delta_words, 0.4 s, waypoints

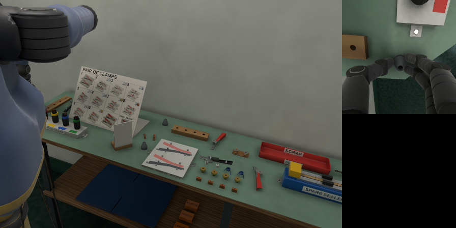R -742 841 1413, 0 100 0, -37 0 -93, 22, tips 0 -22 176, 15 22 178, -15 22 178. Base. Camera 863, 3 49 87, 100 -6 0

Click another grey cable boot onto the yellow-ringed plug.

R up 20 close 15t500509497i500492498m500493498 B500500500
